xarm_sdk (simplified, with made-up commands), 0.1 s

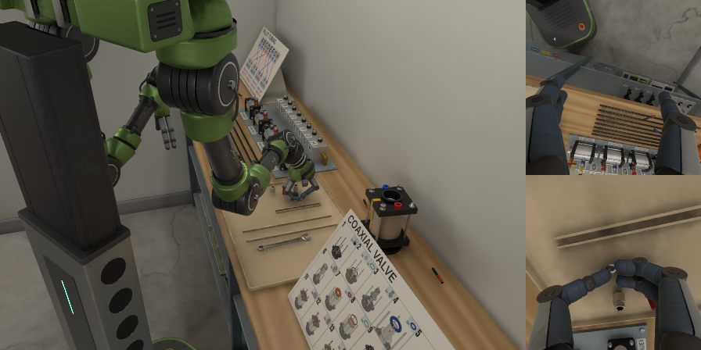R 599 -135 868, 0 0 -100, -74 67 0, 4, tips 0 -11 129, 12 10 131, -12 10 130. L 414 321 1040, 0 0 -100, 42 91 0, 126, tips 0 75 145, 12 -74 147, -12 -74 147. Base. Camera -461 -785 1780, 66 51 -55, 61 -79 1
right.set_servo_cartesian([598.8, -134.6, 868.3, 179.8, -0.1, -132.3])
right.set_gripper_position(27)
right.move_thumb(0.0, -11.3, 129.0)
right.move_index(11.5, 9.7, 131.1)
right.move_middle(-11.5, 9.9, 130.2)
left.set_servo_cartesian([413.6, 320.6, 1040.4, -180.0, 0.1, 155.0])
left.set_gripper_position(850)
left.move_thumb(0.0, 75.2, 145.4)
left.move_index(11.5, -74.1, 146.5)
left.move_middle(-11.5, -74.1, 146.5)
base.move(0.0, 0.0, 0.0)

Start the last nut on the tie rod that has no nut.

right.set_servo_cartesian([598.7, -134.6, 867.9, 179.8, -0.1, -132.3])
right.set_gripper_position(0)
right.move_thumb(0.0, -7.3, 129.0)
right.move_index(11.5, 9.7, 130.1)
right.move_middle(-11.5, 5.9, 130.2)
left.set_servo_cartesian([413.9, 320.7, 1040.3, -180.0, 0.1, 155.0])
